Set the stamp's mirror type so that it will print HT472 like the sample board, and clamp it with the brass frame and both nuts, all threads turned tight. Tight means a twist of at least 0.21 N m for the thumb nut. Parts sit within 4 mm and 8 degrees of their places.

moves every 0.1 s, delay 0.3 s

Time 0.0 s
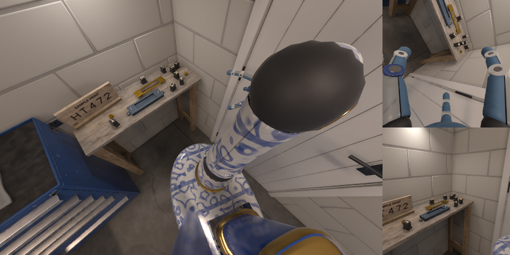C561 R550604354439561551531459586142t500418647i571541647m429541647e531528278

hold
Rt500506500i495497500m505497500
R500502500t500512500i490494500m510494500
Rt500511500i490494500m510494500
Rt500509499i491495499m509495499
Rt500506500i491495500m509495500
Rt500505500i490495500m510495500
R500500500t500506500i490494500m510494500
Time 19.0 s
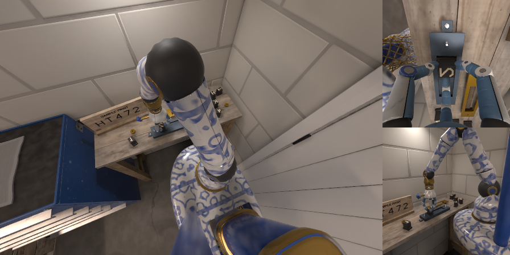C561 R460659341499600499513501599030t500475646i523514646m485509644e494537296

hold
R500501500m503497498
hold
Rt500509497i490491496m502497499
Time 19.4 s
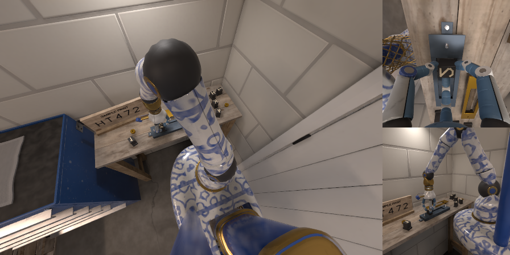C561 R459660341499600499513501599030t500475646i523514646m485508644e493538297

R500500500t500504499i496495499m501499500
R500499500t500499500i501500500m500501500
R500498500t500499500i501500500m499501500
R500497500t500498500i501501500m498501500
R500494500i502501499m497501500
R501490500500499500500t500496499i504502499m495503500
R507485502500494500500t500495500i505502500m492505502
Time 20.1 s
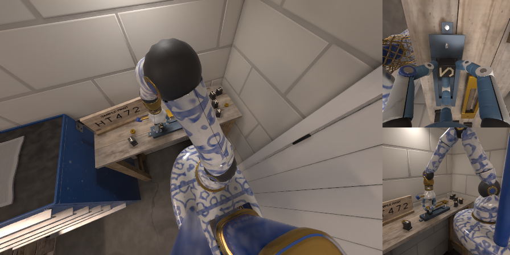C561 R459660341499600499513501599033t500473647i524515647m484509644e493537297

R516481505500487500500i503501500m491506502
R531484510500476500500m493504502
R543490514500465500500t500499500m496503501
R552495517500458500500m498502501
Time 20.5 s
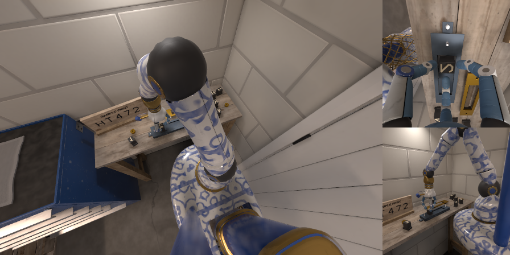C561 R460656341499600500510501599042t500470646i527517646m479511644e496536296

R555497518501455500500
R556498518501454499500
R556498518501454499500m499500500
R556498519501454499500
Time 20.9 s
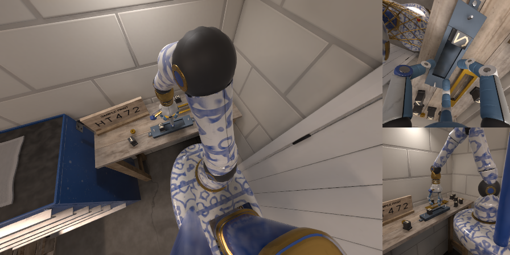C561 R473651346499600499472500596049t500467647i529517646m473516646e507533295

R557498519500454499500
R555499518500455499500
R552499517501458499500
R541499513501466499500
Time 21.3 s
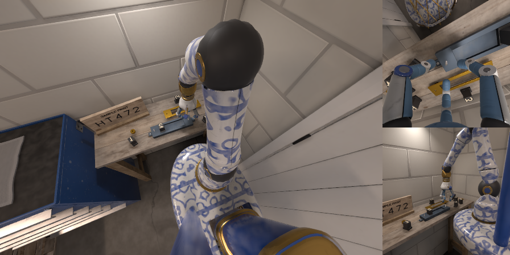C561 R500650354499600500414499551050t500467647i529517646m472516646e515531296

R528499509500477499500
R515499505500488499500
hold
hold
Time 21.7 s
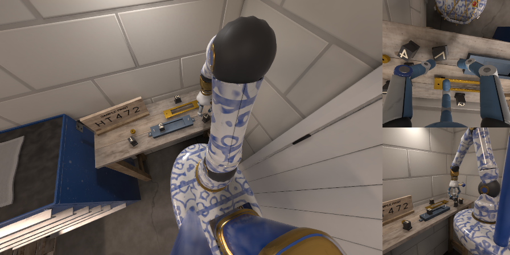C561 R519649360499600500400499499050t500467647i529517646m472516646e520532300

R500500500500500500500
hold
hold
hold
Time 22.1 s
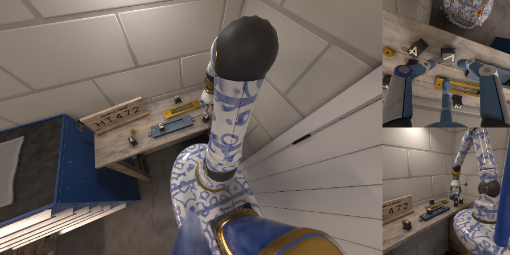C561 R525649362500600500401500484050t500467647i529517646m472516646e521532301

R498504498
R497508496
R498515496
R498521496
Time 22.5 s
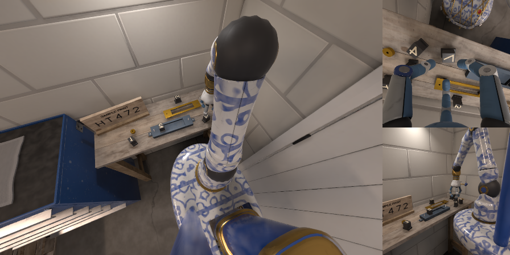C561 R525649362500600500401500484050t500467647i529517646m472516646e521532301

R499524498501500499500
R499522499
R500516500e494506513
R500510500
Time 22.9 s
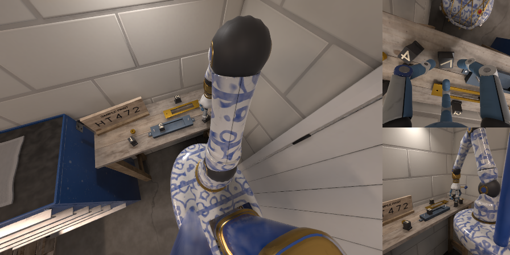C561 R524656360500600500401500484050t500467647i529517646m472516646e521533304

R500505500
hold
hold
hold
